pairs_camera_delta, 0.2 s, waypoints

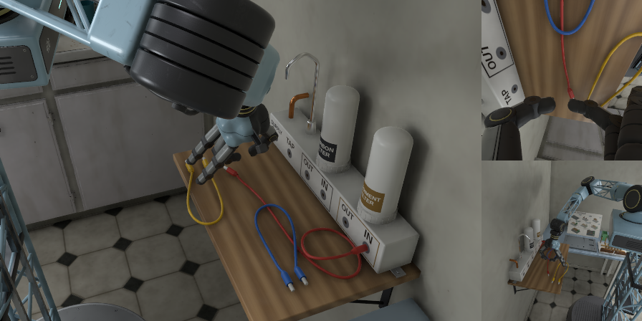R 10 -11 1151, 3 58 82, -92 33 -19, 20, tips 0 -22 158, 30 123 159, 0 20 160, -30 125 157. Camera 1649, 0 -80 -60

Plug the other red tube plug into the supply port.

position x=-17 y=-3 z=+25 rotation rx=-5.0 ry=-8.8 rz=-1.6 thumb thumb_x=+0 thumb_y=-1 thumb_z=+0 index index_x=+0 index_y=+3 index_z=-2 middle middle_x=+0 middle_y=+1 middle_z=+0 ring ring_x=+0 ring_y=+0 ring_z=+0
